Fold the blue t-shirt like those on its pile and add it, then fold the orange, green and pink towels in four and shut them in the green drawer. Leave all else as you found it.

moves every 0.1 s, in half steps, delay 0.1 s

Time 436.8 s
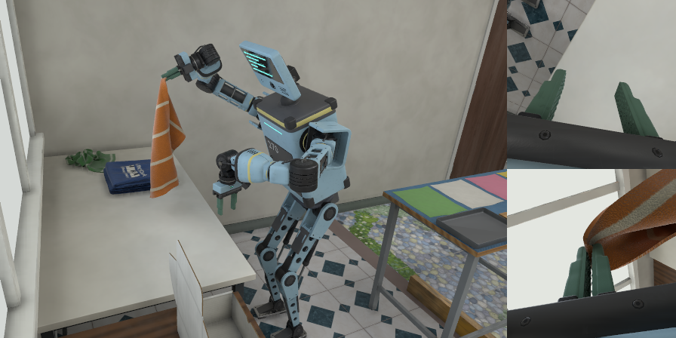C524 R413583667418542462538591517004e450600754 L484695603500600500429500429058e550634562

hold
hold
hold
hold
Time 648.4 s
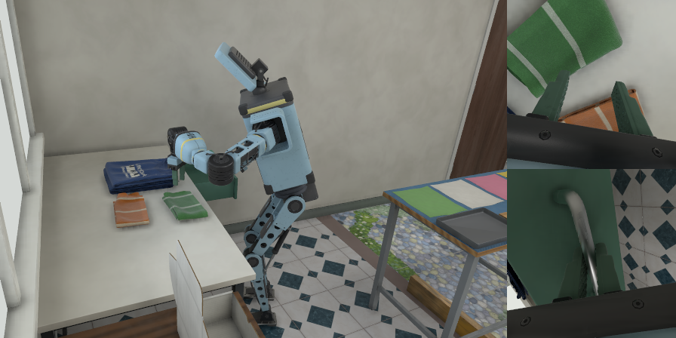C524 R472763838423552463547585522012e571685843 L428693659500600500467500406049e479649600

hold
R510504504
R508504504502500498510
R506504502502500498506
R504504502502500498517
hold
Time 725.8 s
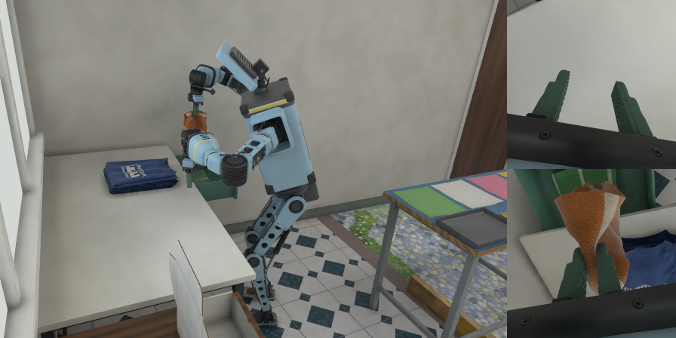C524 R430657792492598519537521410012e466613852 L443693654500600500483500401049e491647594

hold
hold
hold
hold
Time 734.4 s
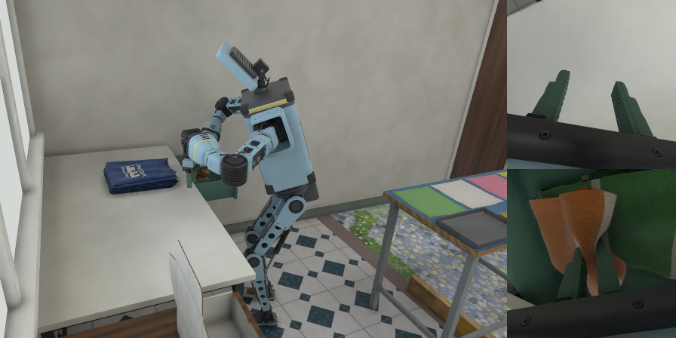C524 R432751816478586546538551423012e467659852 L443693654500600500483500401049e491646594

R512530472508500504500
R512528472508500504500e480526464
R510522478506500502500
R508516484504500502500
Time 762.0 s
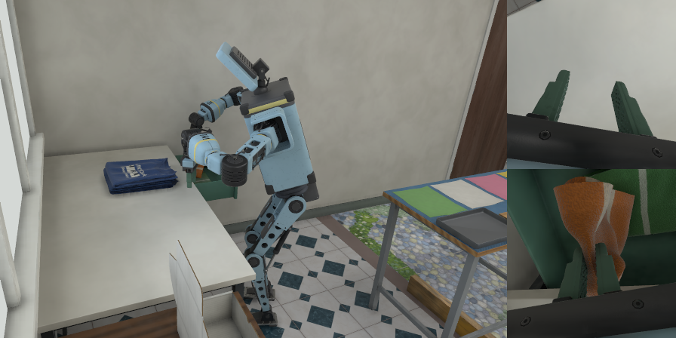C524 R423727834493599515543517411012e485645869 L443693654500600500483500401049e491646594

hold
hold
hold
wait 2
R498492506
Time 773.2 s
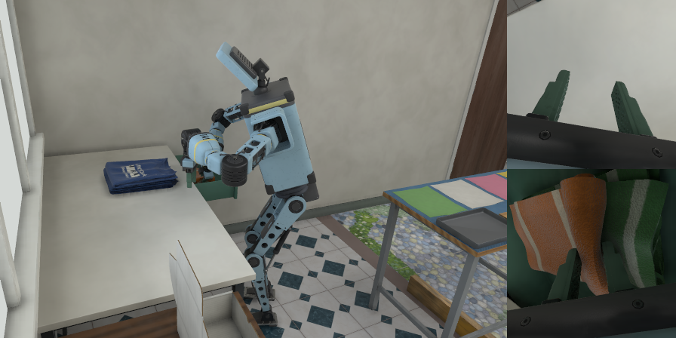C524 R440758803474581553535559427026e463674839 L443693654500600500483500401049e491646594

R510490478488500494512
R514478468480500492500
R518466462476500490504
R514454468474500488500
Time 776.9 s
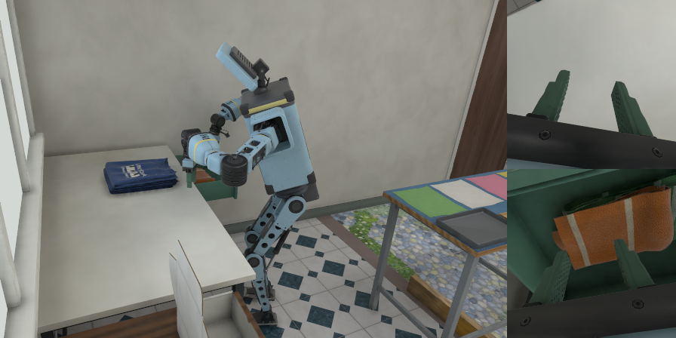C524 R443733838477597489543500410052e514641879 L443693654500600500483500401049e491646594

R450532496498500502500e446518488
R452532494498500504500
R452532494
R456536492500500502496
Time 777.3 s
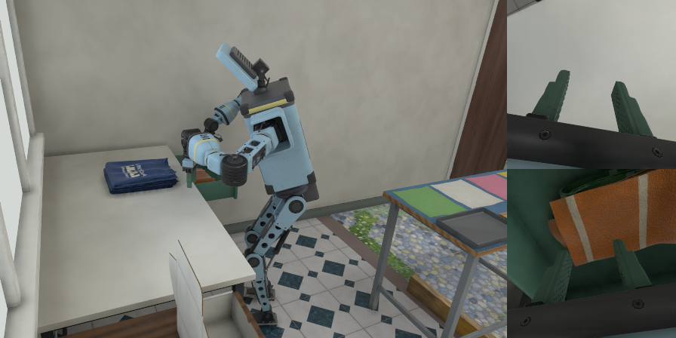C524 R432740837475596488544500410049e503646876 L443693654500600500483500401049e491647594

R454538492500500502500
R456540492498500502497
R460542492498500502500
R466546492500500504500
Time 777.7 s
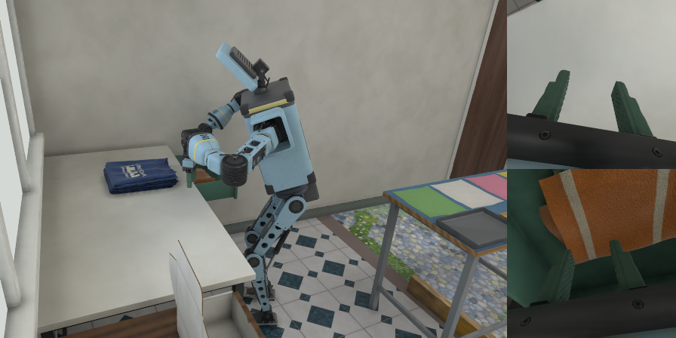C524 R422748835474596487544500410042e493651872 L443693654500600500483500401049e491646594

R472548492
R476550494
R482542498
R492532498
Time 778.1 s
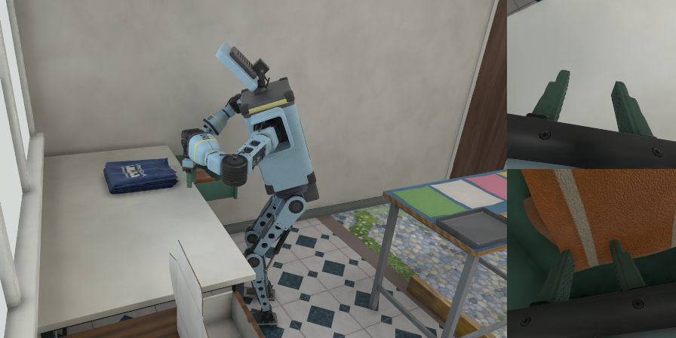C524 R416758834472595487544500410042e486658867 L443693654500600500483500401049e491646594

R498516500
hold
hold
R500500500
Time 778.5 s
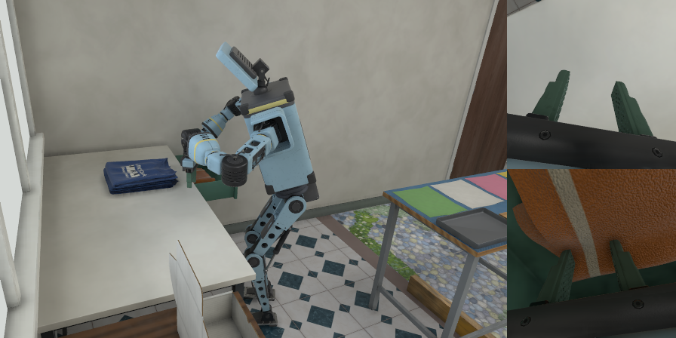C524 R415763833472595487544500410042e484660865 L443693654500600500483500401049e491646594

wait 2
R498502500498500502500
R494504498
R490506498498500504500
R486506496498500504500
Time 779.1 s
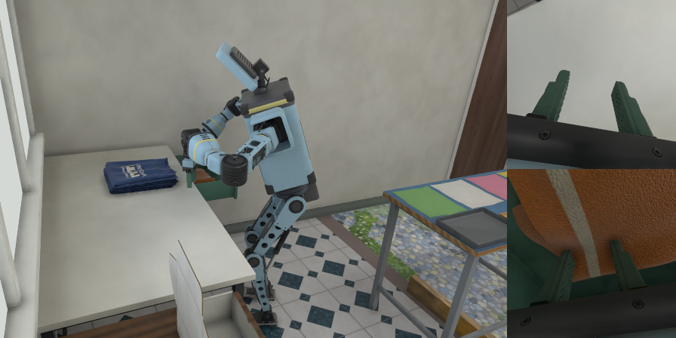C524 R414763833471595486544500410042e484660865 L443693654500600500483500401049e491647594

R486504498
R486502496
R486500496e486498492
R486500496
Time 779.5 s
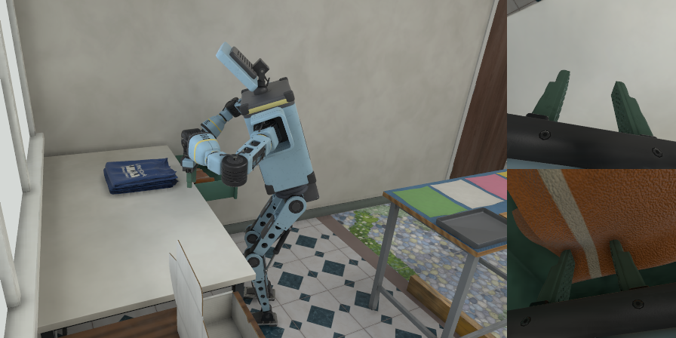C524 R411764832470594485544500410042e482662864 L443693654500600500483500401049e491646594

R484500494
R486504494
R488502496
R492502498
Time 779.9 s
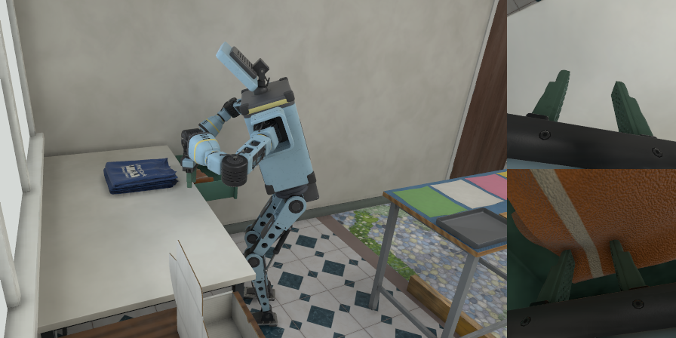C524 R408764831470594485544500410042e480662862 L443693654500600500483500401049e491646594

hold
R498500500
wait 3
R504502502
R510500502
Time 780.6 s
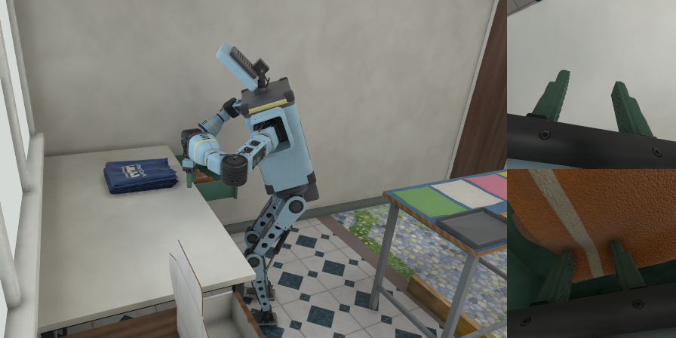C524 R407764831470594485544500410042e479662861 L443693654500600500483500401049e491646594

R516500504
R518502506
R520502508
R522500506
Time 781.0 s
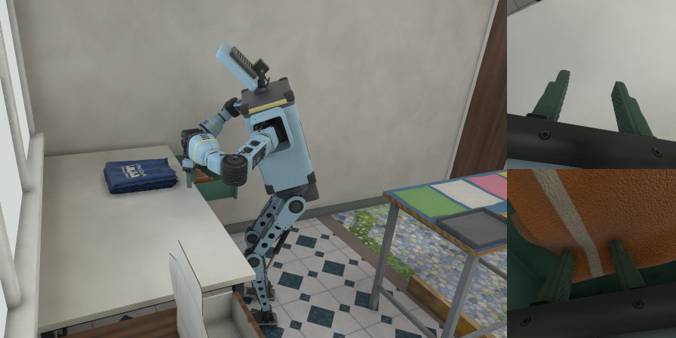C524 R410764832470594485543500410042e481662863 L443693654500600500483500401049e491646594

R522500506500500502500
R520500506
R516500506
R510500502
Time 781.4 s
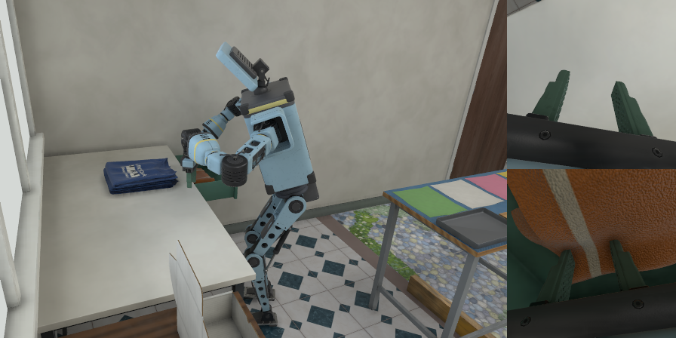C524 R414764833469594485543500410042e484661865 L443693654500600500483500401049e491646594

R506500502
hold
hold
hold
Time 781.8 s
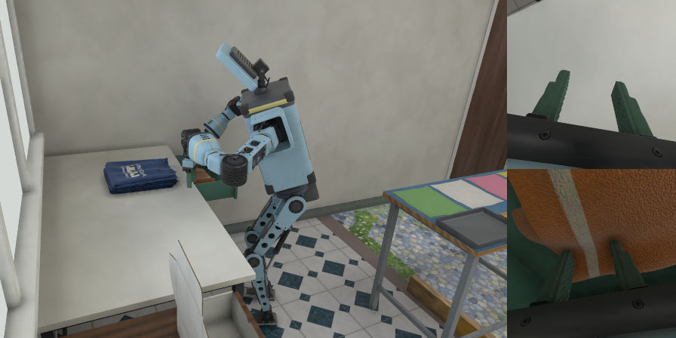C524 R416764834469594485543500410042e486660866 L443693654500600500483500401049e491646594

R504486500502500496500
R510468500502500492500
R514446502504500490500
R520434502506500488500
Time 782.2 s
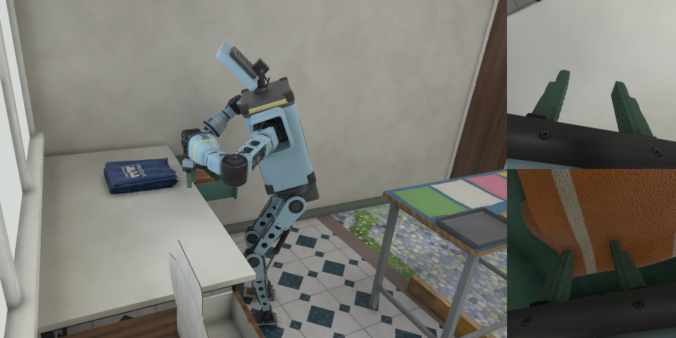C524 R417759834472595486543500410042e486658867 L443693654500600500483500401049e491646594

R524428498506500488500
R530428496504500488500e520462518
R532430494504500490500
R532432494504500490500
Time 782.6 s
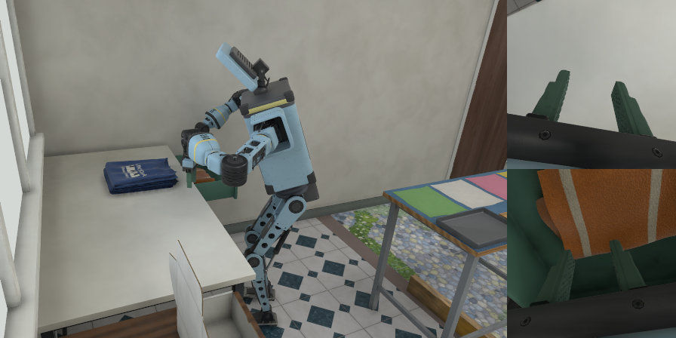C524 R423744834480598490543500410042e491651871 L443693654500600500483500401049e491647594

R532430492504500490500
R534434492502500492500
R528446494502500494500
R520462496502500494500
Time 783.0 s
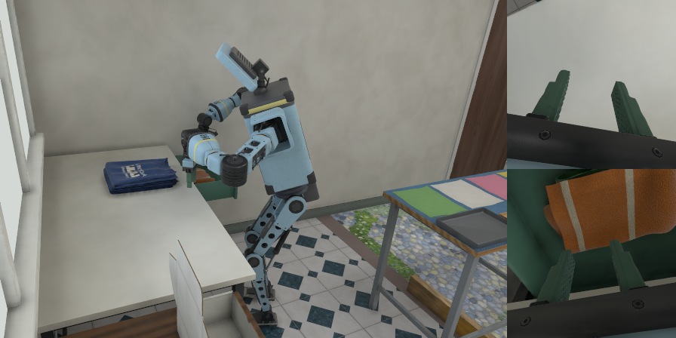C524 R430729833486599493543500410042e497645875 L443693654500600500483500401049e491647593

R508480496
R502494498
hold
hold
R502484488500504498500
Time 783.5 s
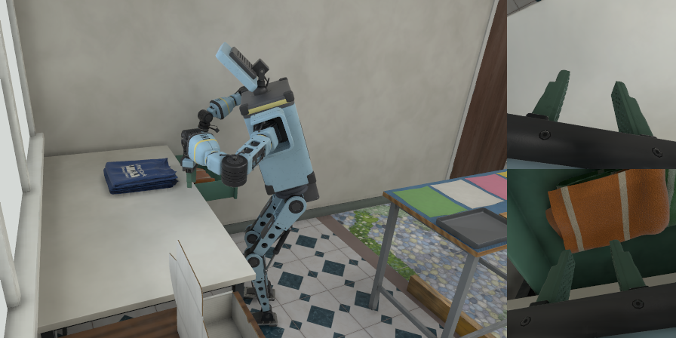C524 R432725832488599494543500410042e499643875 L443693654500600500483500401049e491647593

R504464472502508496500
R506442454502512492500
R508428442502514490500
R510420434504516490500e458480486
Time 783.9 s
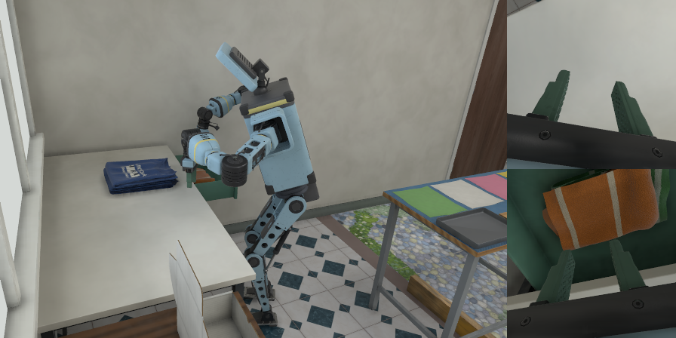C524 R433718827491599495538499408042e497642875 L443693654500600500483500401049e491647594

R512422432504518490500e452476482
R512424432502518490500
R512426430502518490500
R512428426502520492500
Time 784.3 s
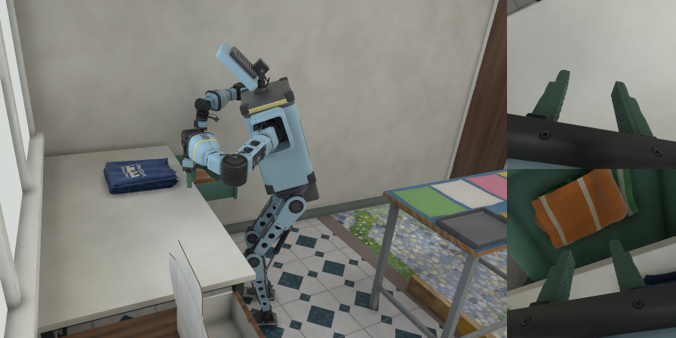C524 R435701813497600499526500404042e488638871 L443693654500600500483500401049e491646594

R512430424500520496500
R514432422498522500500
R512436424498522500500e448466462
R510450436500518500500
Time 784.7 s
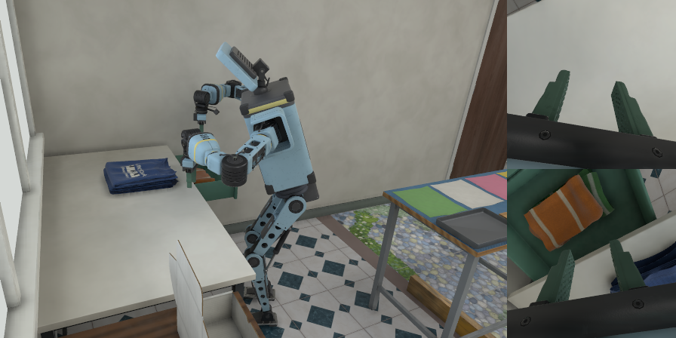C524 R438686797500600500511500401042e476634865 L443693654500600500483500401049e491646594

R508466454500512500500
R506482476
R502494492498502498500
hold
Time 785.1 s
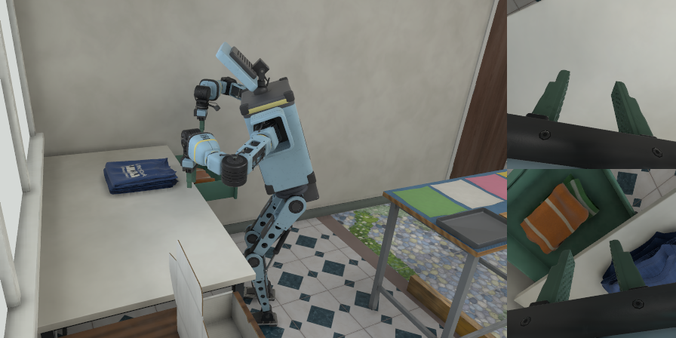C524 R440678786500600500502500400042e469629858 L443693654500600500483500401049e491646594

hold
E501500
E515498
E540493
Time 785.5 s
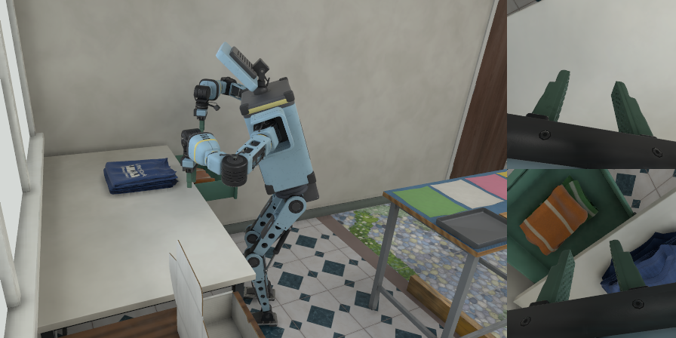C524 R440678786500600500501500400042e469629858 L443693654500600500483500401049e491646594

E573487
E605482
E631477
E648474
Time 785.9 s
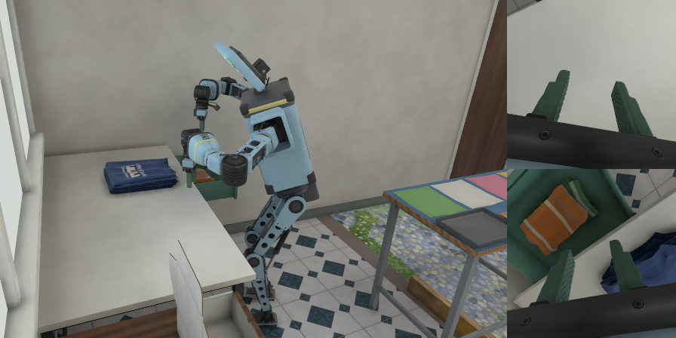C524 R440678786500600500501500400042e469629858 L443693654500600500483500401049e491646594

E654473
E650474
E634477
E609481
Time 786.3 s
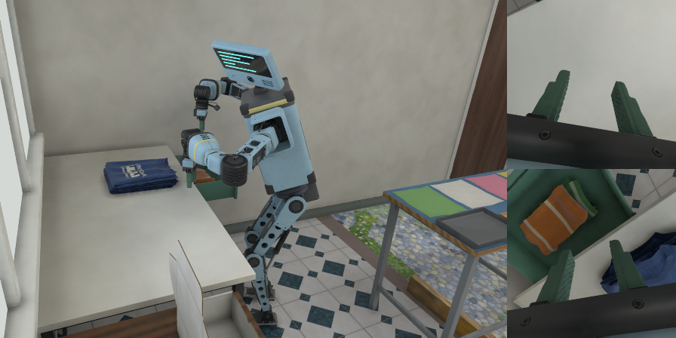C524 R440678786500600500501500400042e469629858 L443693654500600500483500401049e491646594

E577487
hold
hold
hold
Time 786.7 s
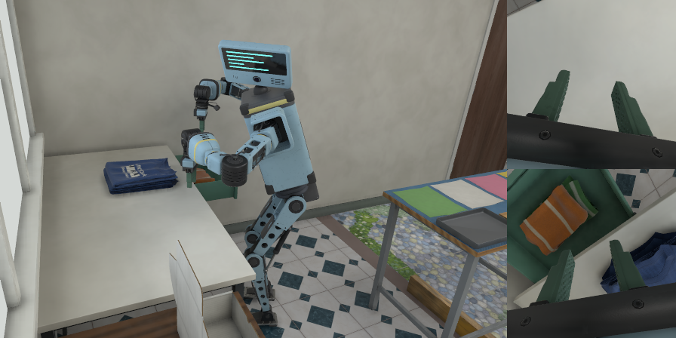C524 R440678786500600500501500400042e469629858 L443693654500600500483500401049e491646594

hold
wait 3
E495500
E476502
E446506
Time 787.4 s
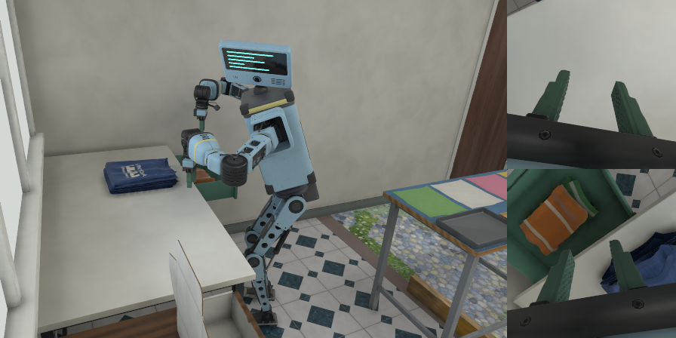C524 R440678786500600500501500400042e469629858 L443693654500600500483500401049e491646594

E412510
E383514
E364516
E359517
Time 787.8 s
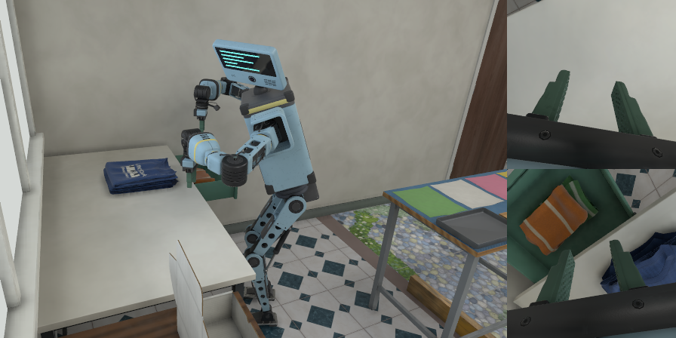C524 R440678786500600500501500400042e469629858 L443693654500600500483500401049e491646594

E366516
E387513
E419509
hold
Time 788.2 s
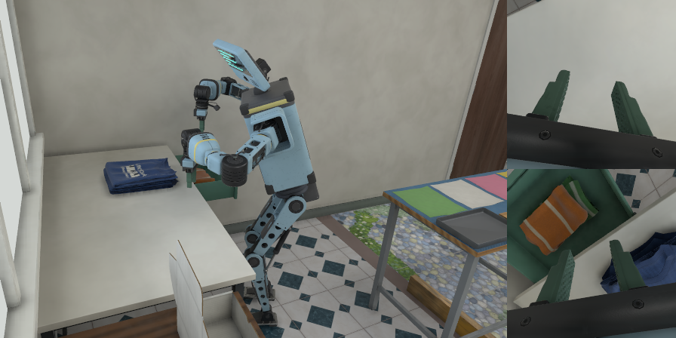C524 R440678786500600500501500400042e469629858 L443693654500600500483500401049e491646594

hold
hold
hold
hold
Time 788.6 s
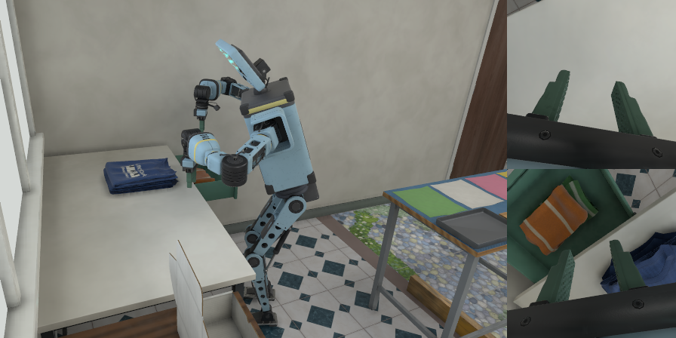C524 R440678786500600500501500400042e469629858 L443693654500600500483500401049e491646594

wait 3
B500501501
B500503503
B501506504
B501508505
B501509507
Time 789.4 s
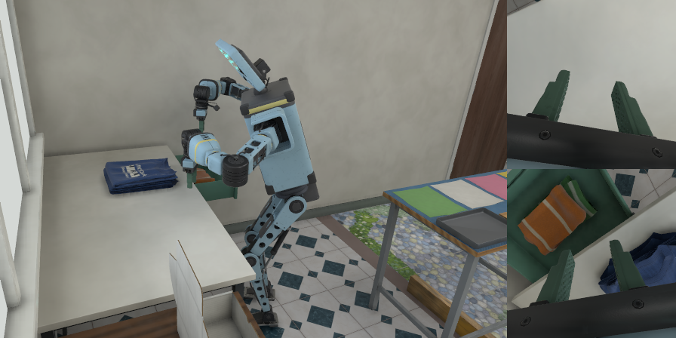C524 R440678785500600500502500400042e468629857 L443693652500600500484500401049e492646592

B501510509
B501512510
B501515511
B502517512
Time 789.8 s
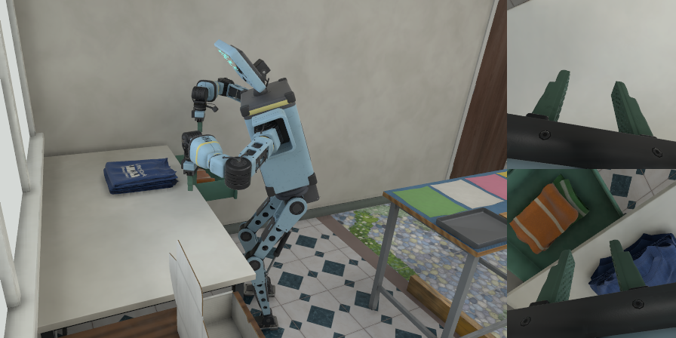C524 R438678778500600500505500400042e464629851 L445693646500600500486500401049e495646587

B502518514
B502519515
B502521517
B502523518
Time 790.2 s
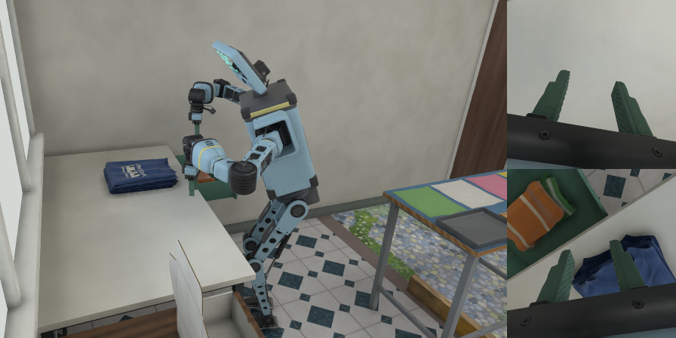C524 R435678766500600500509500400042e459629840 L448693634500600500490500400049e501646577

B502525519
B502526520
B502528521
B502529523
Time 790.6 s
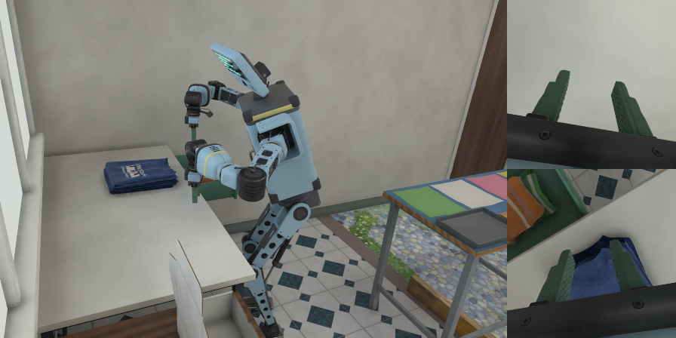C524 R433678750500600500514500401042e452629825 L453693619500600500496500400049e509646565

B503530524
B503531524
B503533525
B503534526
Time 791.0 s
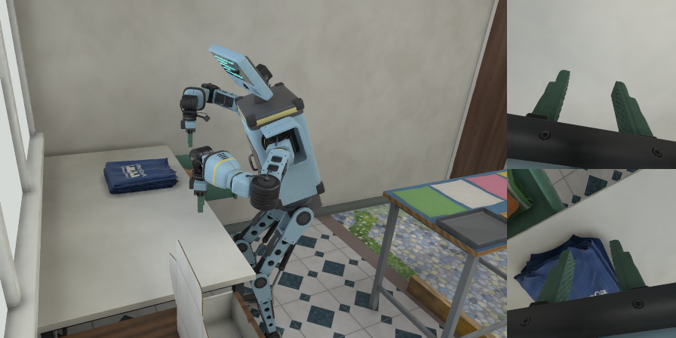C524 R431678730500600500521500402042e445629806 L460693600500600500503500400049e520646551

B503535527
B503536528
B503537529
B503538529
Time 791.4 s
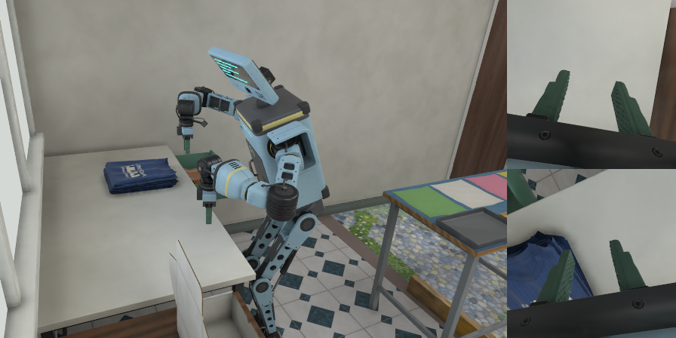C524 R431678706500600500529500404042e439629783 L470693580500600500511500401049e533646535

B503539530
B503539531
B503540531
B503540531
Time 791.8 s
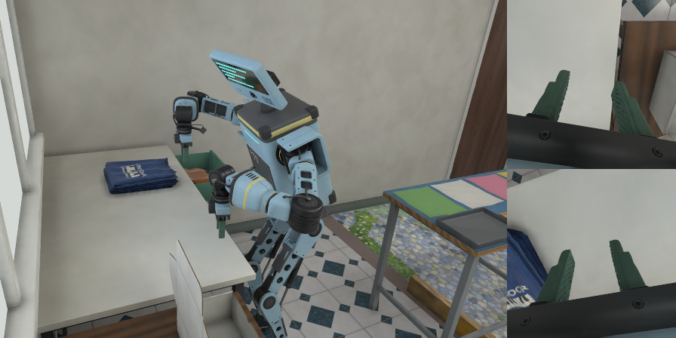C524 R433678680500600500538500407042e433629758 L483693558500600500520500402049e550646519

B503541531
B503541532
B503541532
B503541532
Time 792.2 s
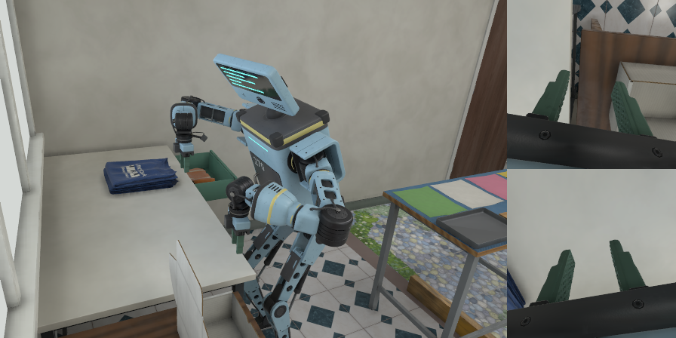C524 R437678653500600500546500411042e431629731 L499693536500600500529500404049e570646504

B503541532
B503542532
B503542532
B503541532
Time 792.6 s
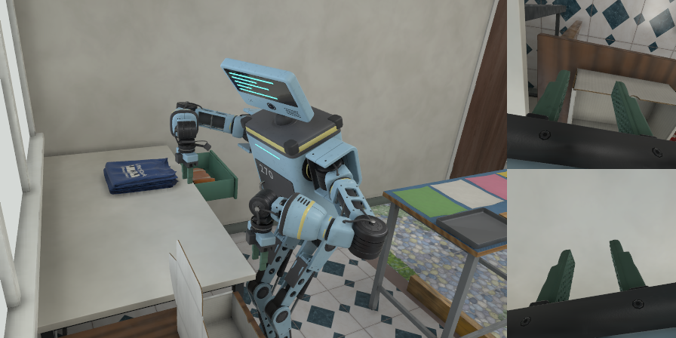C524 R444678626500600500554500416042e430629703 L517693516500600500538500408049e591646490

B503540532
B503540531
B503540531
B503540531
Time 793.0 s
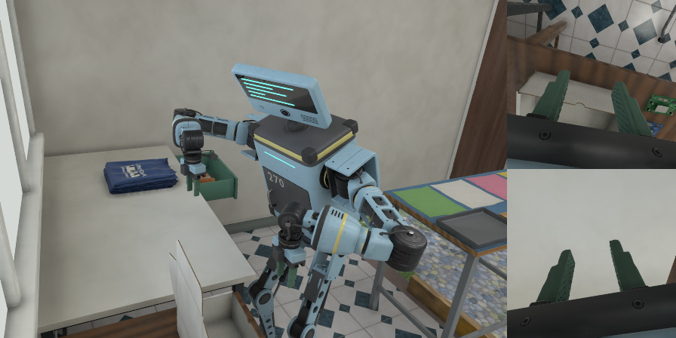C524 R454678601500600500562500422042e433629675 L537693498500600500547500412049e613646479

B503539530
B503538529
B503537529
B503536528
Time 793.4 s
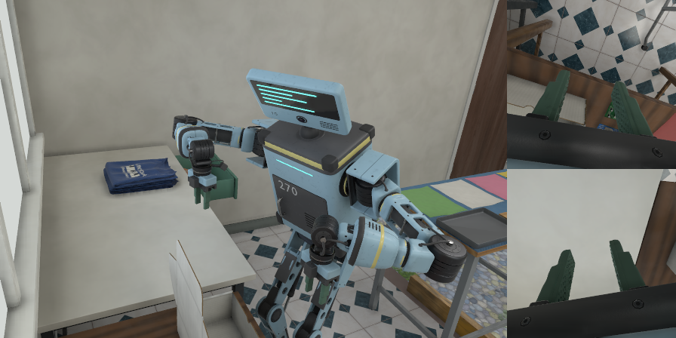C524 R466678577500600500569500428042e438629649 L558693482500600500555500416049e634646470

B503535527
B503535527
B503534526
B503532525
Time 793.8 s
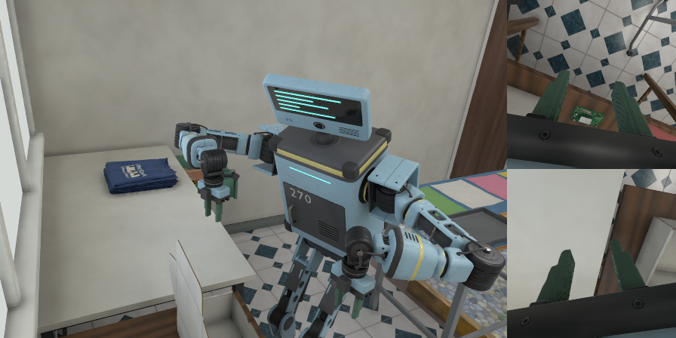C524 R478678556500600500575500434042e444629626 L577693469500600500562500421049e655646464

B503531524
B503529523
B502528522
B502527521
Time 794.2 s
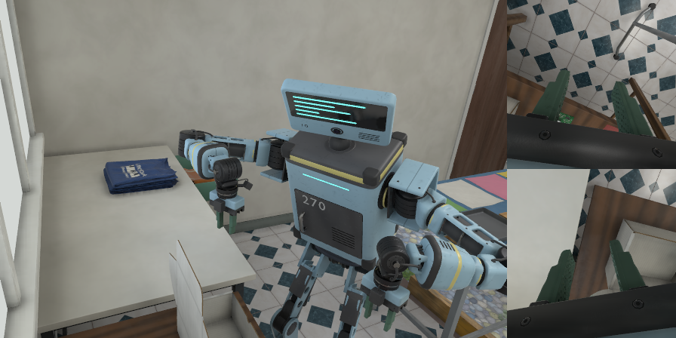C524 R490678539500600500579500439042e451629606 L596693459500600500567500426049e673646460

B502525519
B502523518
B502522517
B502521516
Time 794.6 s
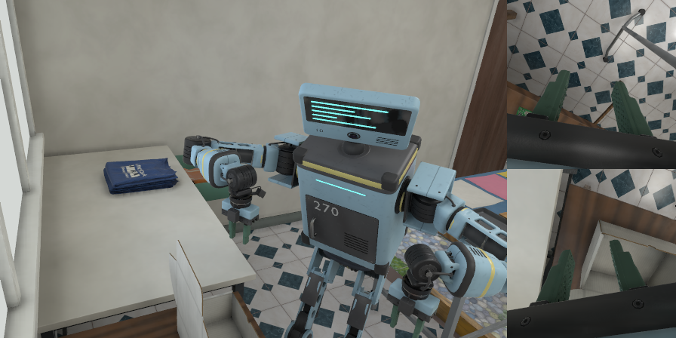C524 R501678526500600500583500444042e458629590 L611693452500600500571500430049e688646458

B502519514
B502517513
B501515512
B501513511
